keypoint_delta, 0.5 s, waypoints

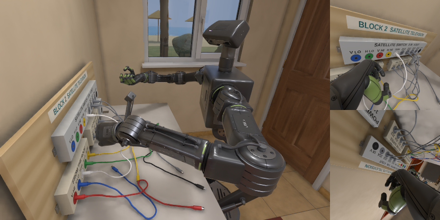R -233 231 928, -52 -75 -42, -37 63 -68, 10, tips 17 29 106, 17 64 108, 6 43 74, -10 40 66, -22 39 60. L -183 363 528, -1 64 77, 100 0 2, 10, tips 17 -29 107, 18 -65 108, 6 -44 74, -10 -40 66, -21 -39 60. Base. Camera 574, 1 45 89, 100 -3 0

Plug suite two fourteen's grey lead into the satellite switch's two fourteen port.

R506584459380727636396697608t500500500i500500500m500500499r500500500l500500500 L500500500495499501504499501t500500500i500500500m500500500r500500499l500500500 B500500500
